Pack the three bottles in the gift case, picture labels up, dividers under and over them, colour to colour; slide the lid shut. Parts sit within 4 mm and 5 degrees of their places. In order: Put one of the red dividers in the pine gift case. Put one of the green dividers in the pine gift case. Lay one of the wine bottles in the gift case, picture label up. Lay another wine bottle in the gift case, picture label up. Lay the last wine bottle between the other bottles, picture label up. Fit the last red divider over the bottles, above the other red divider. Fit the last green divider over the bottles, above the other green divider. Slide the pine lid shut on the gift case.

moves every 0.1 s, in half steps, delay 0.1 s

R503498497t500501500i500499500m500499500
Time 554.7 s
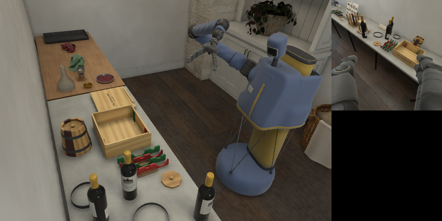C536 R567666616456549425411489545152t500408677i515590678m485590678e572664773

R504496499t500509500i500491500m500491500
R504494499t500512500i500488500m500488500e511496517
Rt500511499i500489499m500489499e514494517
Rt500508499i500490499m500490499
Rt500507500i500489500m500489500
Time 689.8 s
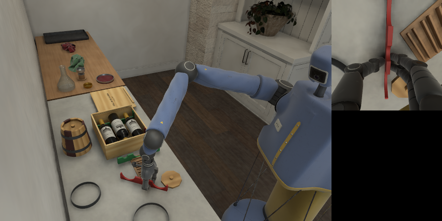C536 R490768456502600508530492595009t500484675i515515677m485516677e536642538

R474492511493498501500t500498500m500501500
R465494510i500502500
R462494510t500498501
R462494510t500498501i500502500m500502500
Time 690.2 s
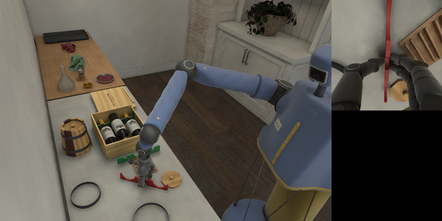C536 R483767458502600504528496596012t500483675i515517677m485517677e535643543

R462494510t500497502m500502501
R469494508i500502501
R476494507
R487496504t500499500m500501500
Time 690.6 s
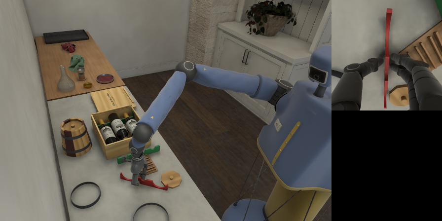C536 R476766460502600504528496596017t500480677i515519678m485519678e535643541

hold
hold
Rt500505500i500494500m500495500
Rm500495500
Rt500505500i500494500
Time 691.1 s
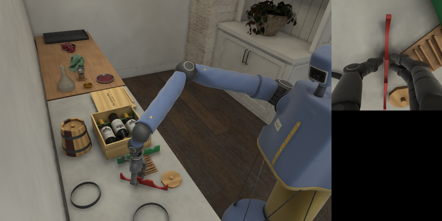C536 R474766461502600504528496596017t500480677i515519678m485519678e535644540

Rt500505500i500494500m500495500
Rt500505500i500494500m500495500
Rt500500499i500499499m500495500
Rt500508496i500493496m500494497
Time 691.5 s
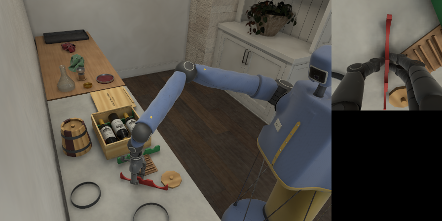C536 R474766461502600504528496596006t500485677i515513679m485514678e535643540

Rt500518491i500486493m500488494
Rt500525488i500482492m500484492
hold
Ri500482492
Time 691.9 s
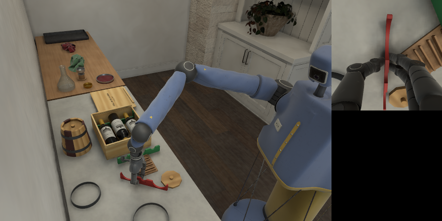C536 R474766461502600504528496596003t500486676i515512678m485512678e535644540

Rt500522489
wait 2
R501490499
R501482499
R503470497
R504460499501498501500
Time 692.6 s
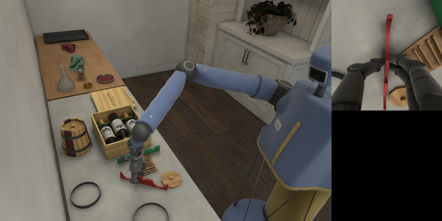C536 R474764461501600504528496596003t500487676i515512678m485512678e536643541

R503452497501494504500
R503448497500490508500
R501448496500482517500
R501450496498474524500e514452528
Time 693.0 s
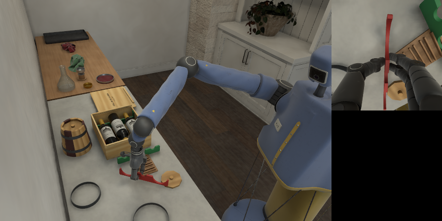C536 R474755461498600504525497597003t500487676i515512678m485512678e537636542

R500450494497466528500
R500454494497464531500
R500456494497462534500
R500456494497462534500
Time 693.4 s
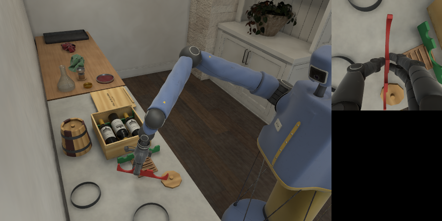C536 R473746460477597500502501600003t500487676i515512678m485512678e541625550

R500454494496462535500
R499456496494464534500
R494456494494466534500m500483492
R492460491494470537500
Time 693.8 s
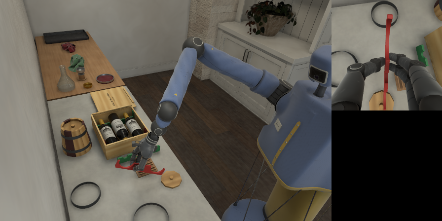C536 R472736459455589488475500597003t500487676i515512678m485512678e545618563

R483466489488478540500e510504555
R475470486484486544500
R469476483480494545500
R465480481477498545500
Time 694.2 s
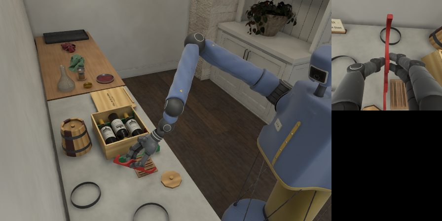C536 R467729456435571474459496591003t500487676i515512678m485512678e547617573

R462490481476500547500
R462500481476500547500e480568520
R469508483479500541500e479568507
R475512486481500535500e477578506
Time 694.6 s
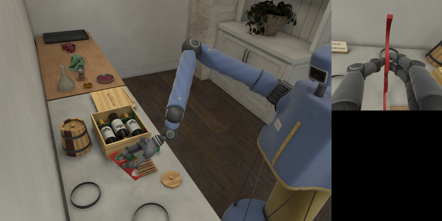C536 R459726452417542464459497591003t500487676i515512678m485512678e544628578

R479514490484500530500e480566500
R483512494489500523500e485540482
R492506494493500513500
R500502494496498507500
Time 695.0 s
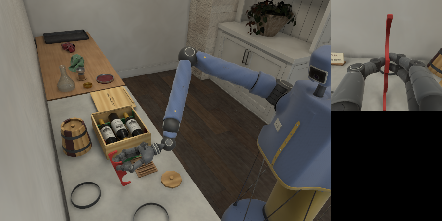C536 R453728450410520462460498592003t500487676i515512678m485512678e541639578

hold
hold
hold
hold
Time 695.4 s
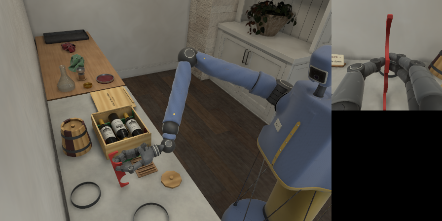C536 R453728450410517460460499591003t500487676i515512678m485512677e540639576

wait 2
R503498497
hold
R501498499
hold
R501498499
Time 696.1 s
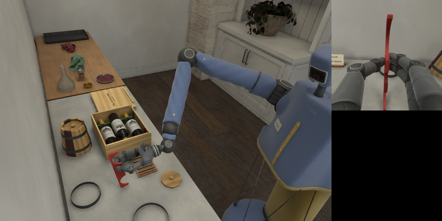C536 R453728450410517460460499591003t500487676i515512678m485512678e540639575

R499500496
R494504494
R492508494
R493510496501500499500
R497508494
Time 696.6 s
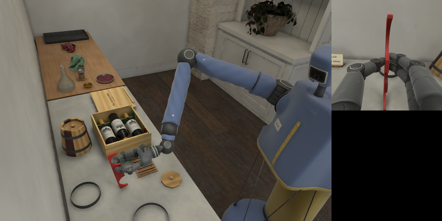C536 R451730449410517460460499591003t500487676i515512678m485512678e540640574

R500504497
Ri500483493
hold
hold
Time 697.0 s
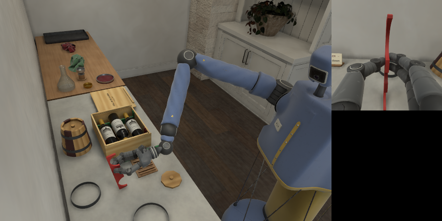C536 R451731449410517460460499591003t500487676i515512678m485512677e540641574

R510502501
R521502507
R538502516
R549502522
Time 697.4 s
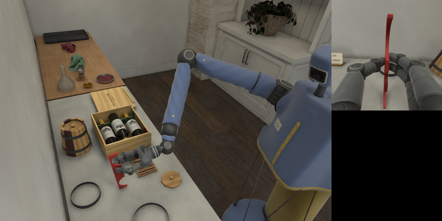C536 R453731450410517461460499592003t500487676i515512678m485512678e540640575

R556502526501500499500
R558500527504502496500
R559502526506500489500
R559506526509500483500
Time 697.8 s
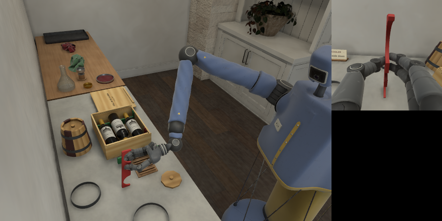C536 R464731456410519461460498592003t500487676i515512678m485512678e542637579

R551510523511500477500
R541510516513500473500m500482491e514490534
R537512514516498470500e513458501
R537514514520500463500e510460496
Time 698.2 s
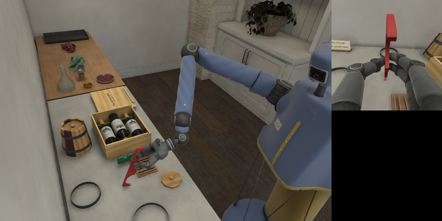C536 R474732460414535462459498591003t500487676i515512678m485513678e545637589

R538516516524500456500e507472496
R532516519524502453500
R531518517524502451500
R531516514524502451500
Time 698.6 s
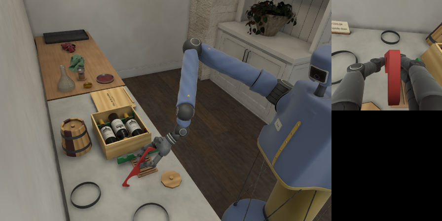C536 R481737464428562469458497591003t500487676i515512678m485513678e547629588

R530516513526500452500
R528518511524500453500
R527520510524502453500e492482443
R523524509526500452500e488488433
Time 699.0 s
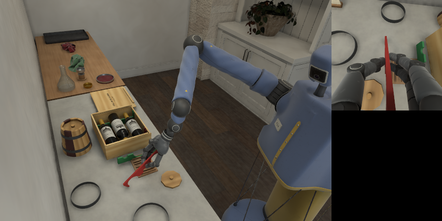C536 R487742467453586481457496590003t500487676i515512678m485513678e547622581

R521526507526500452500
R520528509524500453500
R518530507523500458500
R514524503517500466500
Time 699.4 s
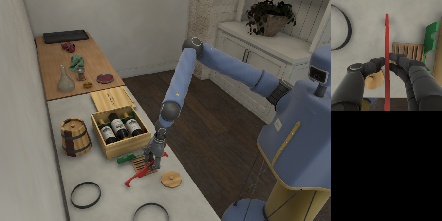C536 R492748469484599497455496589003t500487676i515512678m485513678e544621567

R511516500511500477500
R507506501507500487500
hold
hold
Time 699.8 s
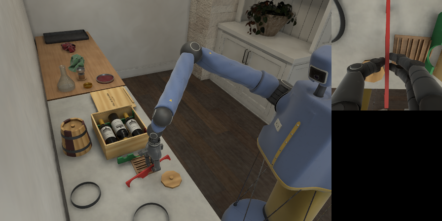C536 R494751470498600504455496589003t500487676i515512678m485513678e542624558

hold
R503488497
R503472497
R501450499
R501430501
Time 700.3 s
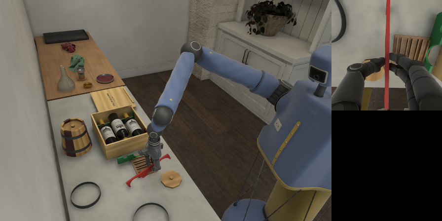C536 R494749470498600504455495589003t500487676i515512678m485512677e542622557

R496416510500502503500
R489412523499502504500
R474416545497500508500e528456548
R463428565494500511500e531464568
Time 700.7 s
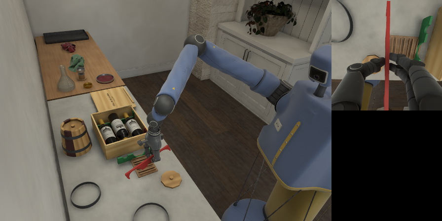C536 R493733473496600503456495590003t500487676i515512678m485512677e547613561

R454446582494500514500
R447462592494500514500
R444472597494500514500
R441480600494502514500
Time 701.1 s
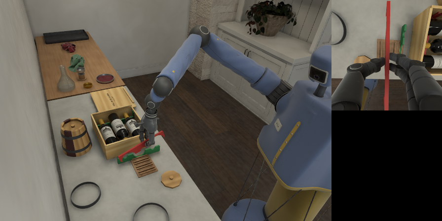C536 R483721489487599499456495590003t500487676i515512678m485512677e553607577

R443490601494502514500
R444498600494500514500e524520584
R444508600493500516500e525526582
R446518596493502516500
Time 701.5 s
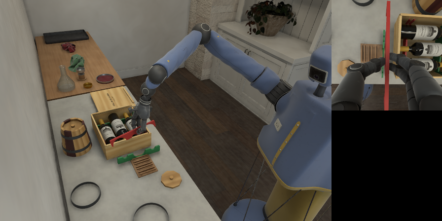C536 R470719511478597494457495590003t500487676i515512678m485512677e559610596

R453532583494502517500
R463540568496500516500
R476536544497500511500
R487524524497500508500
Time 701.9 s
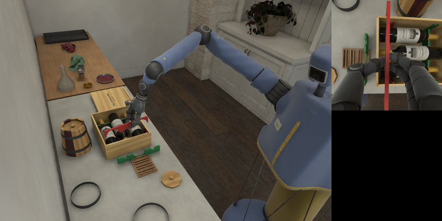C536 R459726529468594490458495590003t500487676i515512678m485512677e563617611

R497512506
R503502500
R503496497
hold
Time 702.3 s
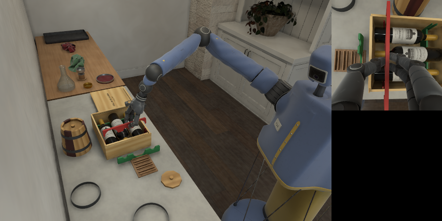C536 R457730533464593489458495591003t500487676i515512678m485512677e564621615

hold
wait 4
R503500497
R501506499500500503500
R500514497
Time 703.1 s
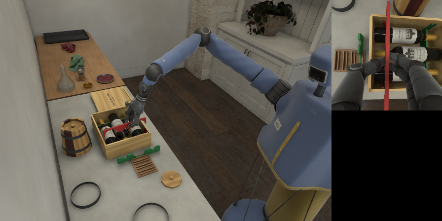C536 R457730533464593489458495591003t500487676i515512678m485512677e564621615

R499520499500498503500
R500522497500498503500
R501524499
R503524497e492514497
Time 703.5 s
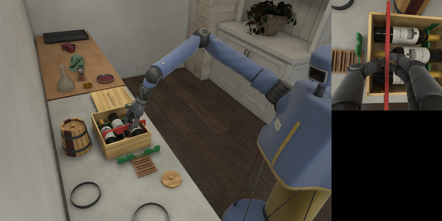C536 R456734533463592489457494590003t500487676i515512678m485512677e563623616

R504526499
R503526497
R501530499t500521490i500482492m500481491
R499532499496498499500
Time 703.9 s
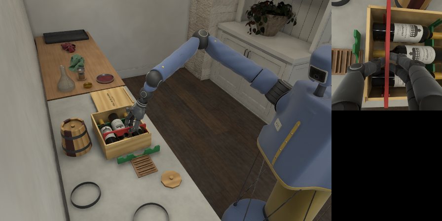C536 R457740533462592488457494590003t500487676i515512678m485513677e562626616

R499534499490496496500
R499530501485492490500
R497526500479490487500
R497520500482490490500
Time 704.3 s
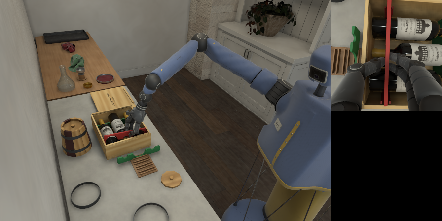C536 R456747533465592482455501589003t500487676i515512678m485512677e562632619

R499510499486492494500
R501502496492496497500
Rt500516492i500486494m500487494
R500502494t500506498i500495499m500495499
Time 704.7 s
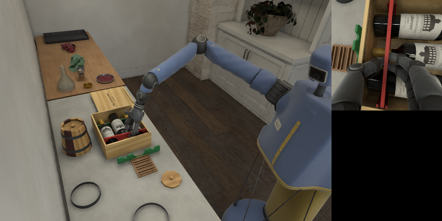C536 R456750534471591471451512586003t500487676i515512678m485512677e563637623

Rt500499500i500501500m500501500
Rt500498500i500502500m500502500
Rt500497500i500503500m500503500
Ri500503500m500503500
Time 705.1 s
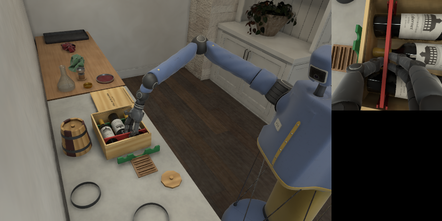C536 R456750533472591470450513586007t500484676i515514678m485514677e563637623

Rt500498500
hold
R504494499t500499500i500502500
R503490497t500499500m500501501
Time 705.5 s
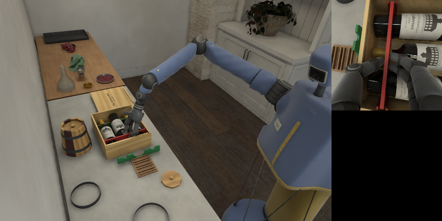C536 R456751533472591470450513586012t500482676i515516678m485517677e563637623

R501482499t500499500
R501468499t500499500i500501500m500501501
R501454499t500499500m500501500
R503440497
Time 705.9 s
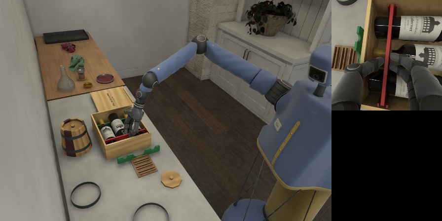C536 R456748533472591470450513586015t500481676i515518678m485518678e563636623

R503434497e507468493
R503444500e504472493
R503460500
R501478499
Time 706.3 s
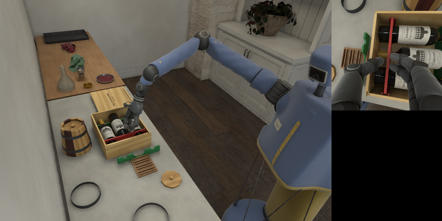C536 R456735533472591470450513586016t500480676i515518678m485518678e566629623

hold
hold
hold
R503484492504500499500t500498500i500502500m500502500
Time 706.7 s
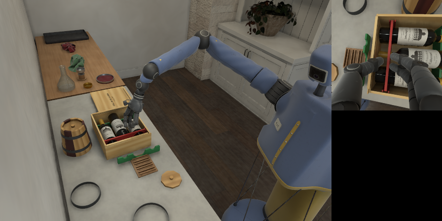C536 R456733533472591470450513586016t500480676i515518678m485518678e566628623

R503470483509502497500
R506458460516502493500
R506458441523502489500
R506472421528504486500e443464371
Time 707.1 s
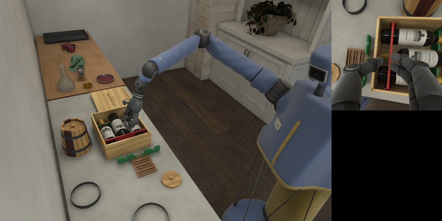C536 R456729530474593475451509587019t500479676i515520678m485520678e564623617

R506492412531504486500
R508518414530504487500
R508542414530504487500
R509564421530504487500
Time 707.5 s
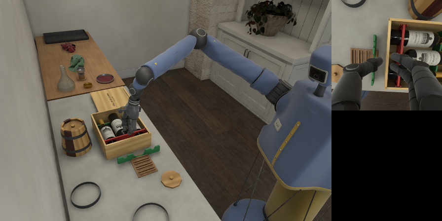C536 R457727514483598495454496589020t500478677i515520678m485520678e552616588

R506570435526504489500
R507568453520504492500
R506552475513502496500
R504530487507500499500
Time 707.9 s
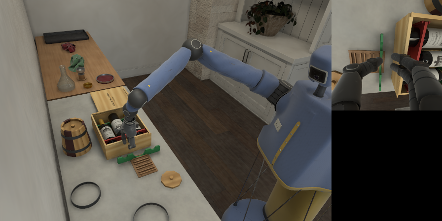C536 R458742501492599513456484588020t500478677i515520678m485520678e543622560

R503512497
hold
hold
R503506497
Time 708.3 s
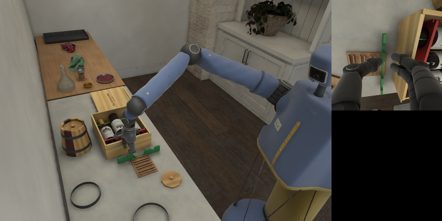C536 R459746499492598516456482588020t500478677i515520678m485520678e541625555

R503520497
R501536499
R501544499501500501500
R501544499
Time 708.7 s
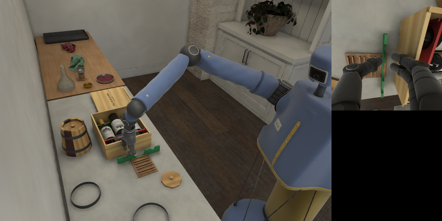C536 R459750499492598516456482588020t500478677i515520678m485520678e540627555

R503536497
R503530497
R504530499t500504500i500495500m500496500
R501522499t500505500i500494500
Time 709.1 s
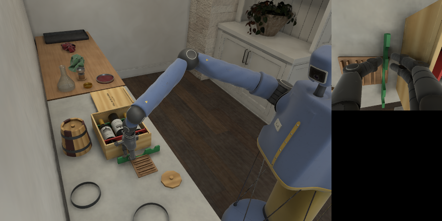C536 R459759499492598517456481588020t500478677i515520678m485520678e539632554

R501512499t500505500m500496500
R501504499t500505500i500494500m500495500
Rt500505500i500494500
Rt500502500i500498499m500495500
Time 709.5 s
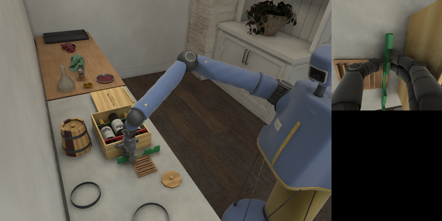C536 R458763499492598517456481588009t500484677i515514679m485516678e538635554

Rt500499500i500500499m500495500
Rt500506497i500494497m500496498
Rt500516493i500487495m500491496
Rt500524489i500481493m500485493
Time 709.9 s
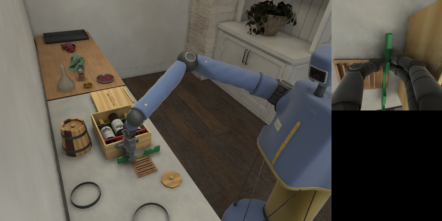C536 R458763499492598517456481588006t500484677i515513678m485512678e538635554

Rt500524488i500480492m500484493
Rm500484492
hold
hold
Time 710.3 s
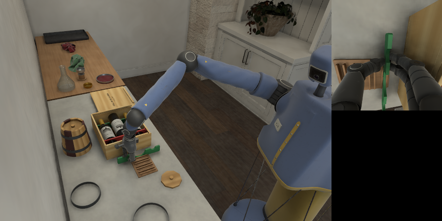C536 R458763499492598517456481588003t500486676i515512678m485512677e538635554

hold
hold
R503496500
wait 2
R503490500499500499500
